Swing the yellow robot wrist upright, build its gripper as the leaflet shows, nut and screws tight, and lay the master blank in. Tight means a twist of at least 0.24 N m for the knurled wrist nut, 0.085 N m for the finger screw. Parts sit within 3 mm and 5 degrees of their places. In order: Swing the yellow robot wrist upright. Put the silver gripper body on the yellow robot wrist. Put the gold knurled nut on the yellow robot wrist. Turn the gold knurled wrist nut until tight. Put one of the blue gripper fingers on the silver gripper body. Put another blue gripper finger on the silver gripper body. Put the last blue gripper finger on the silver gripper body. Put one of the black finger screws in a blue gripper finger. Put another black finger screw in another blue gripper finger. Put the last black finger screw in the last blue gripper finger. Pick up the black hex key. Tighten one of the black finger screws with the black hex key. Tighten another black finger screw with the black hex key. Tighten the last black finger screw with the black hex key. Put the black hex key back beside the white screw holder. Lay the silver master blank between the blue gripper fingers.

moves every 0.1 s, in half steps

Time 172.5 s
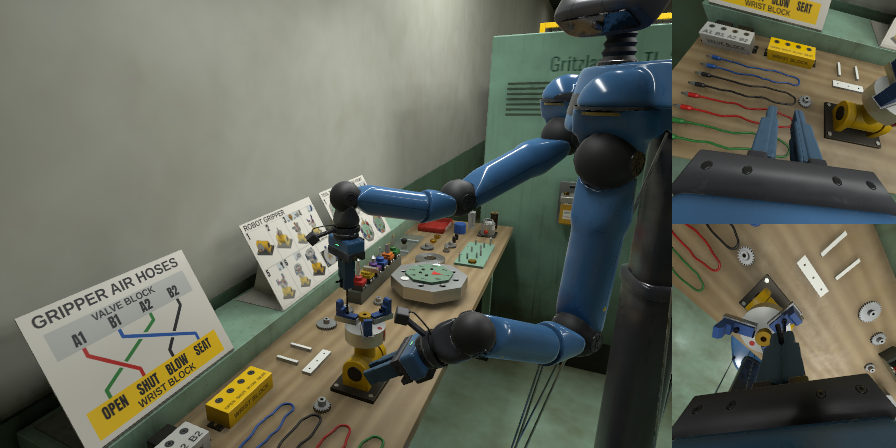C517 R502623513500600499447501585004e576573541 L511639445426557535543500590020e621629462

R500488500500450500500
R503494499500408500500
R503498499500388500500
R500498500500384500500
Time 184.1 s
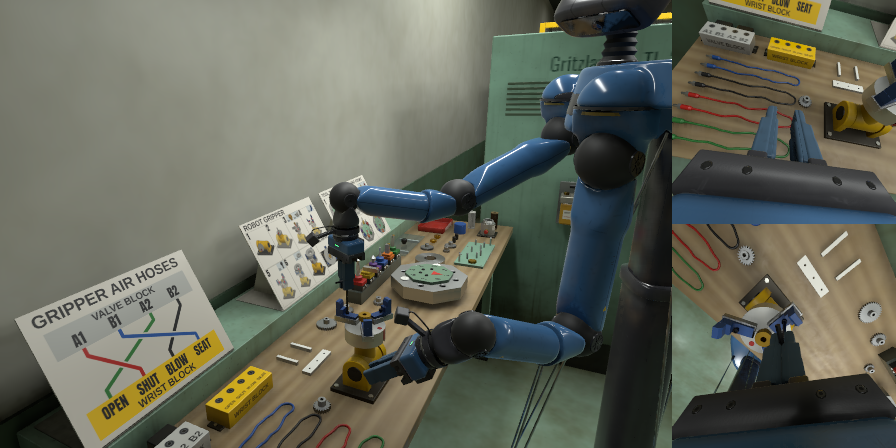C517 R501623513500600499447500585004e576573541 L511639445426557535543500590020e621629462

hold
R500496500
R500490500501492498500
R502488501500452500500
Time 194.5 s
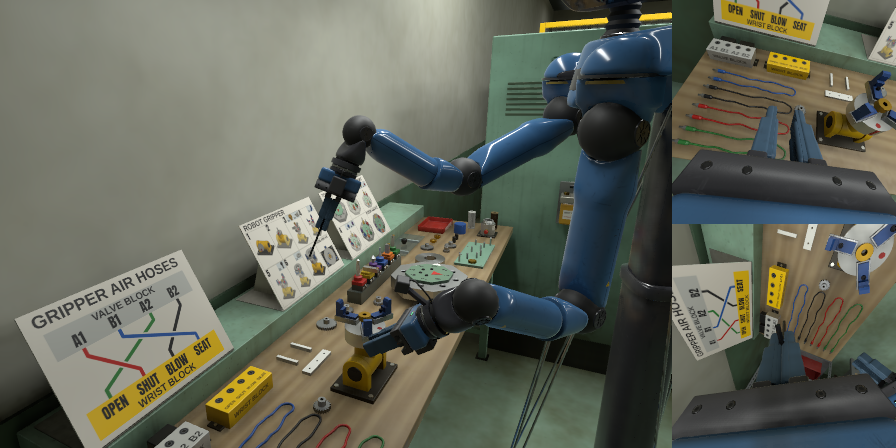C517 R487578499461591486592538489004e577558536 L511622445426557535543500590020e620615462

R500462500e500462500 L500462500e500460500
R500460500e500460500 L500460500e500460500
R502464501e502464501 L502464501e502460501
R502474501e504470502 L502474501e504462502
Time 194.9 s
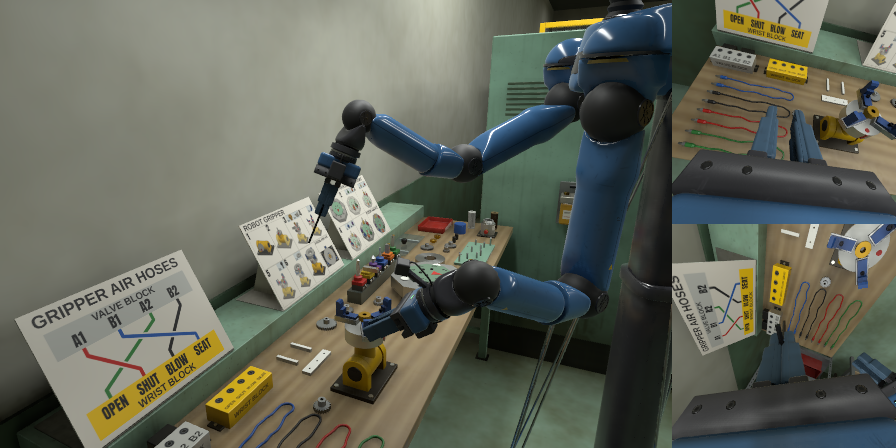C517 R487570499461591486592538489004e577550536 L511614445426557535543500590020e620606462

hold
R500498500
hold
hold
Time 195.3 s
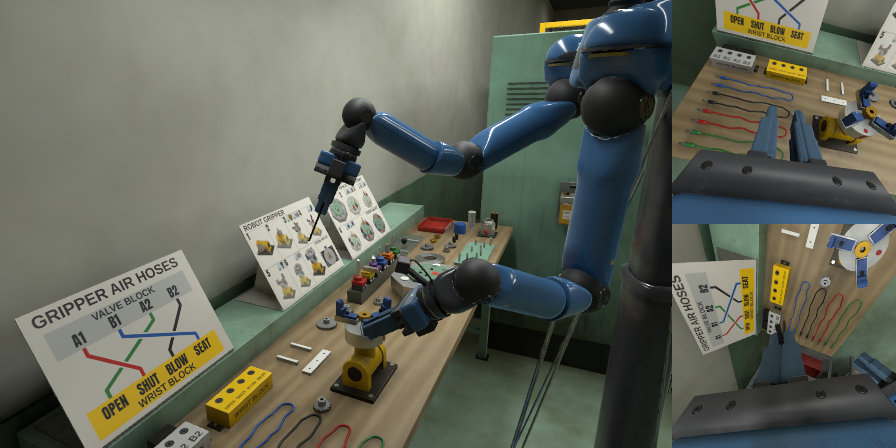C517 R487570499461591486592538489004e578548536 L511614445426557535543500590020e621604462

hold
R527540496519462494500
R552582491535424489500
R562600489537412485500 L501498498
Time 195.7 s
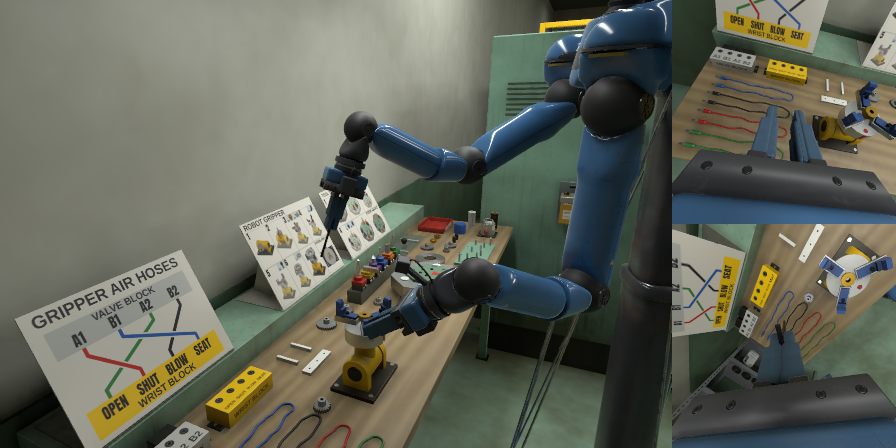C517 R494581498471595488590532529004e579551536 L511614445426557535543500590020e621604462

R560596488533410483500
R559596490530408481500
R561596491526406480500
R559594490520406479500
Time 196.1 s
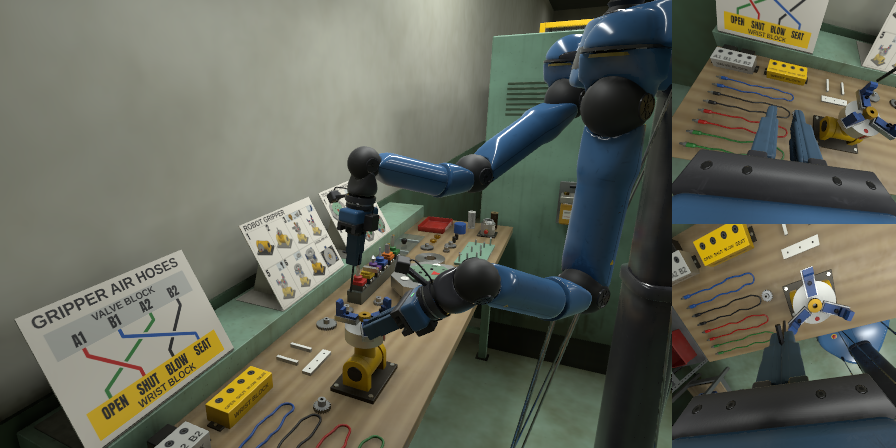C517 R507603496491599496551508586004e583556534 L511614445426557535543500590020e621604462

R556588491515412479500
R536552496509446487500
hold
hold
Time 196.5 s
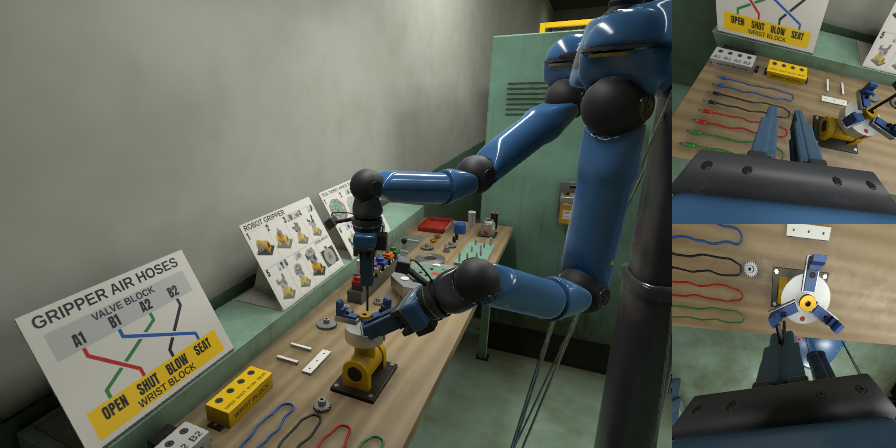C517 R513612495500600500520500598004e584556532 L511614445426557535543500590020e621604462

R500500500
R500500500
R500502500
R499522502
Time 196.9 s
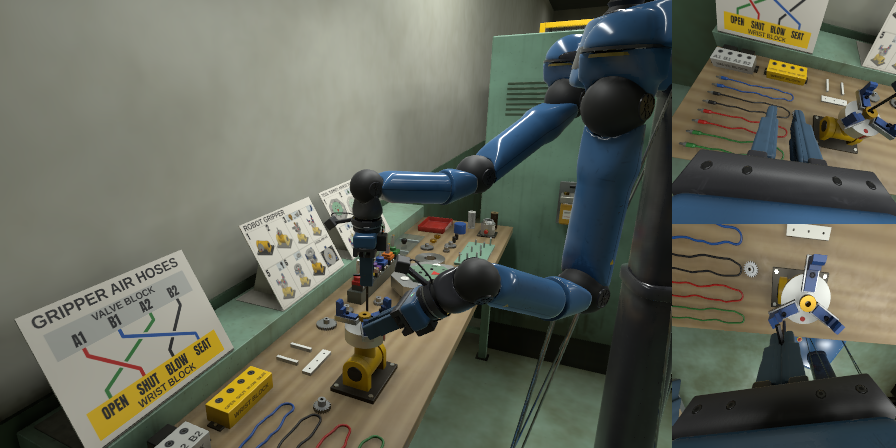C517 R513613495500600500521500598004e584556532 L511614445426557535543500590020e621604462

R497540501
R497538501
R498524499500500500500
R500514500
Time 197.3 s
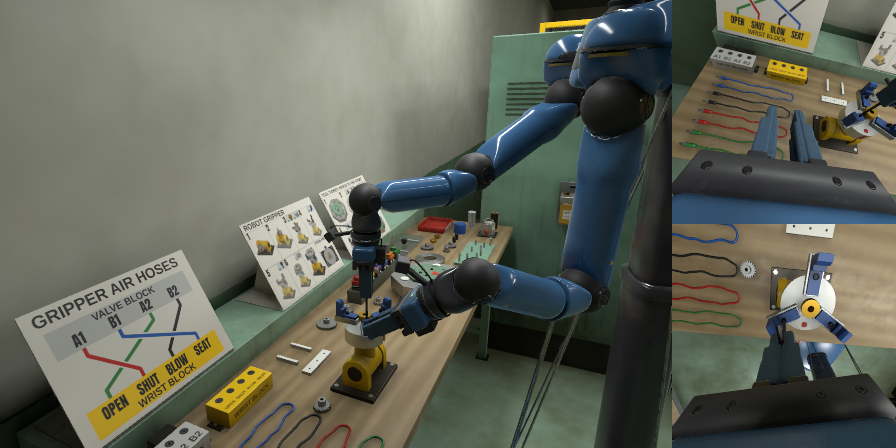C517 R513621495500600500521500598004e583555532 L511614445426557535543500590020e621604462

R500508500
R502508501
R500508500
R500506500
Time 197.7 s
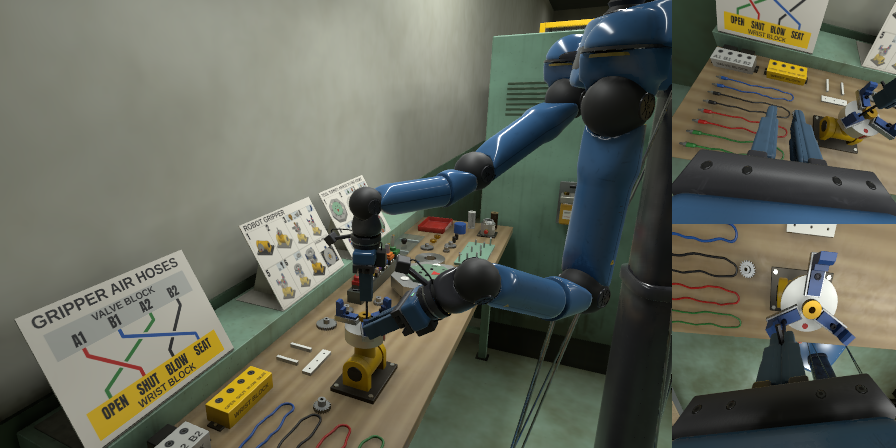C517 R513623495500600500521500598005e583554532 L511614445426557535543500590020e621604462

hold
hold
hold
hold
R500500500500550500500
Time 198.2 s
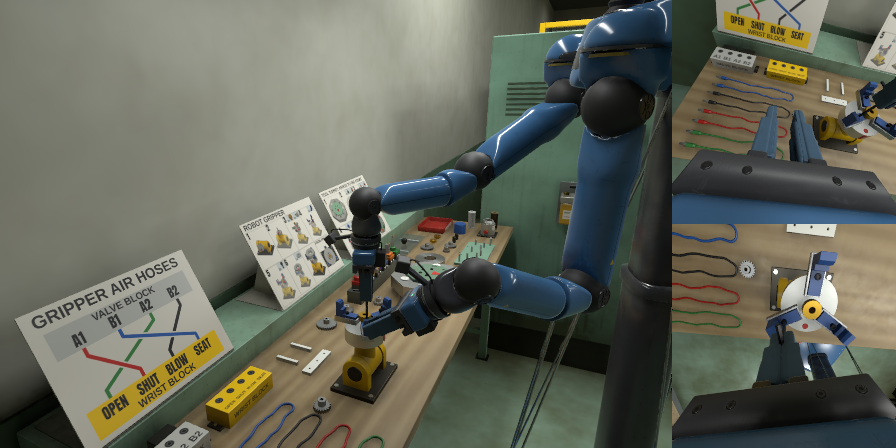C517 R513623495500600500526500597004e583554532 L511614445426557535543500590020e621604462

R502500501500600500500
R501502503500616500500
R502502501500618500500
R502502501500618500500
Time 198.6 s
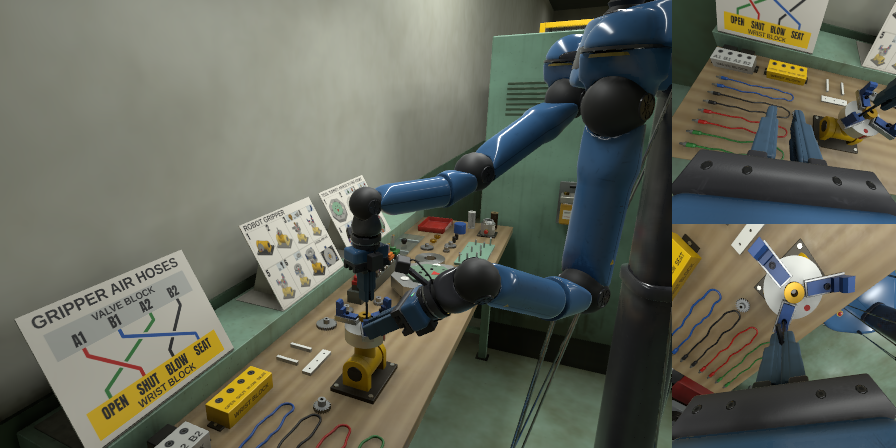C517 R513623495500600500591500542004e583554532 L511614445426557535543500590020e621604462

R502502501500618500500
R502502501501618498500
R502502501501618498500
R503502499500618500500
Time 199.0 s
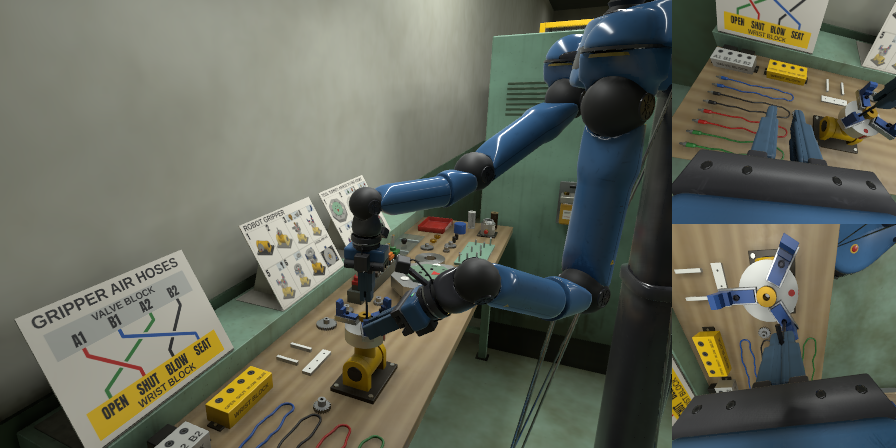C517 R513623495500600500589500455004e583554532 L511614445426557535543500590020e621604462

R503502499500618500500
R503502499500618500500
R503502499500618500500
R503502499498618499500
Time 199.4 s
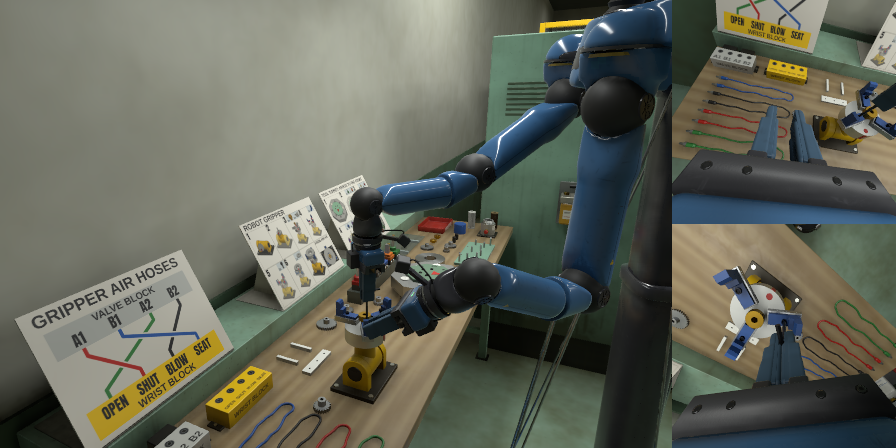C517 R513623495500600500521500402004e584555532 L511614445426557535543500590020e621604462

R501502498498618499500
R501502498499618497500
R501502498500618500500
R501502498500618500500
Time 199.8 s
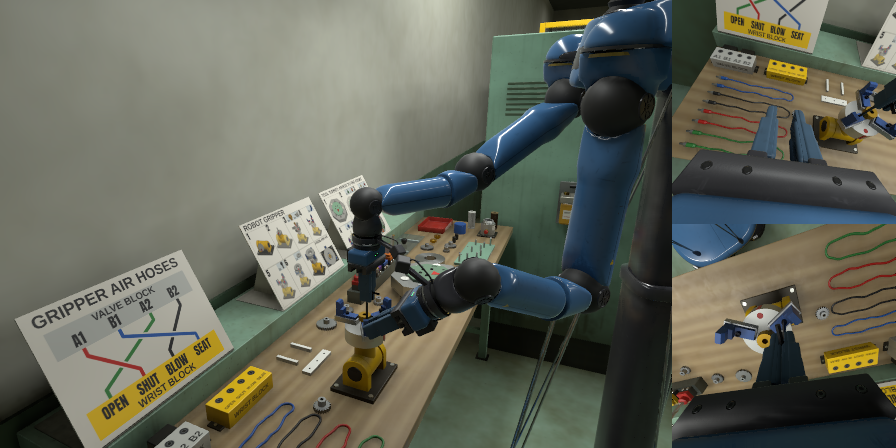C517 R513623495500600500437500423004e583555532 L511614445426557535543500590020e621604462

R500502500500618500500
R500502500498618499500
R500502500498618499500
R500502500500618500500
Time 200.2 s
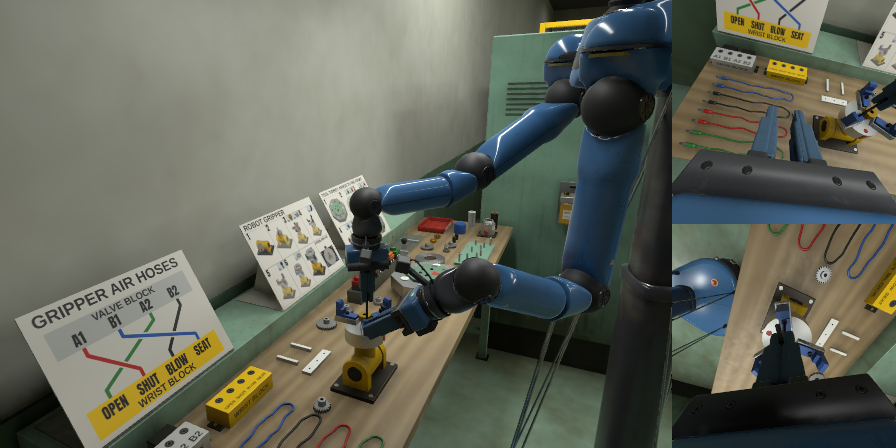C517 R513623495500600500400500501004e583554532 L511614445426557535543500590020e621604462

R498502499500618500500
R500502500500618500500
R499502502500610500500
R500502500500568500500
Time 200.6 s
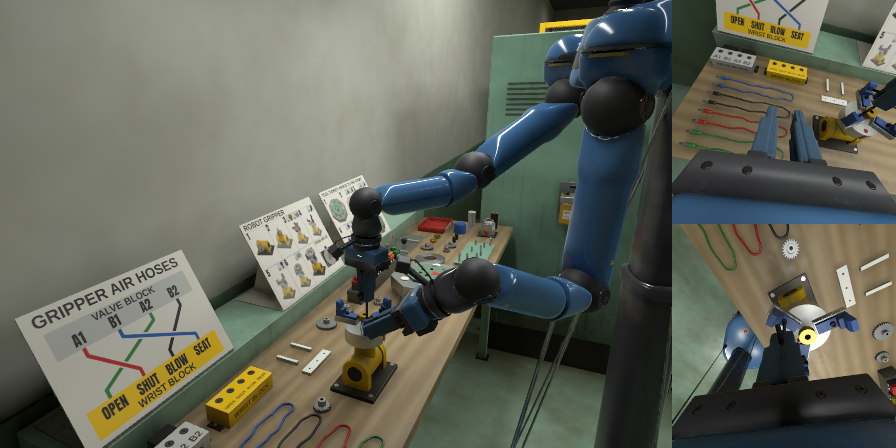C517 R513623495500600500433500574004e583554532 L511614445426557535543500590020e621604462

R500502500500524500500
hold
hold
R500494500
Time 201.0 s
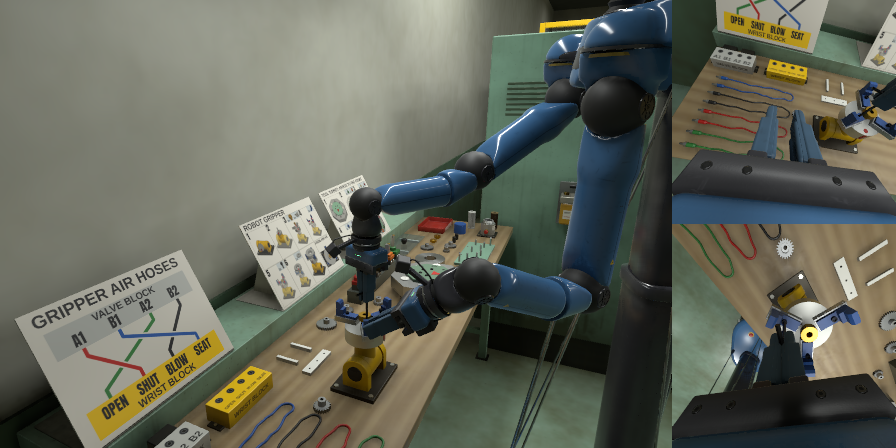C517 R513623495500600500436500577004e583554531 L511614445426557535543500590020e621604462

R500486500500490500500
R500486500500450500500
R502492501500408500500
R503498499500388500500
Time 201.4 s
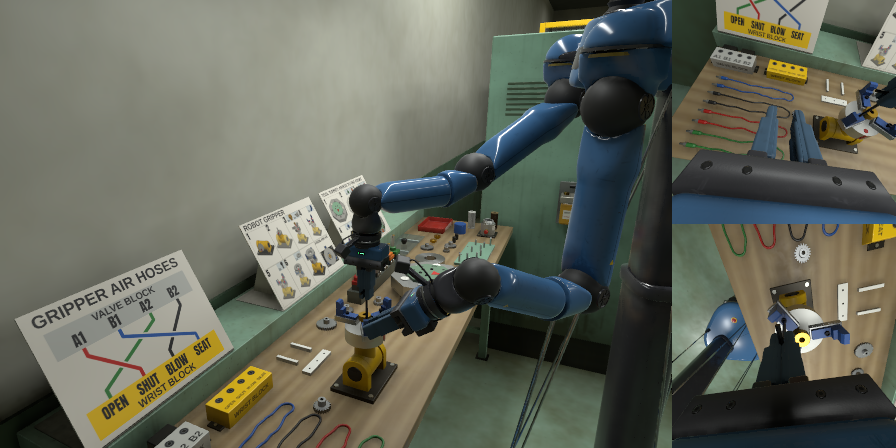C517 R513621495500600500408500540004e583555532 L511614445426557535543500590020e621604462

R503498499500384500500
R503498499500382500500
R500500500500382500500
R500500500501384498500
